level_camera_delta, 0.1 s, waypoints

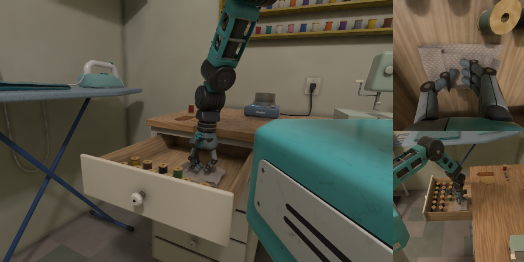R 31 271 609, -5 100 1, -91 -5 42, 9, tips 0 -12 121, 19 10 122, 0 12 122, -19 11 122. Camera 936, 1 24 97, 100 -4 0

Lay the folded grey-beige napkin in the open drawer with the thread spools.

R500516500501500501492t500506498i500496499m500497499r500497499
